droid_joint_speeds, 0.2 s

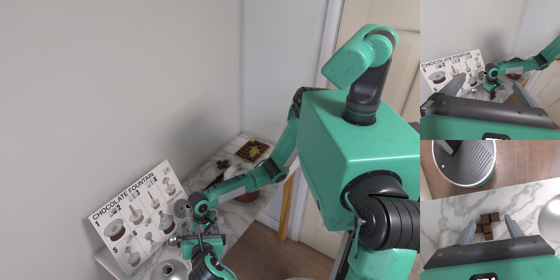R joints 10 16 -27 91 27 -96 68, 464 -175 48, -12 10 -99, 65 76 0, 67. L joints 13 21 -20 118 -98 70 -53, 482 24 389, 10 -95 -29, -99 -7 -11, 110. Torso joints 855. Base. Camera 434 638 1163, -1 -81 -59, -100 5 -5

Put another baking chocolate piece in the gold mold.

[0.00, -0.01, 0.00, -0.04, -0.01, 0.03, -0.01, 0.39, 0.00, 0.00, 0.00, 0.00, 0.00, 0.00, 0.00, 0.00, 0.000, 0.000, 0.000, 0.00]
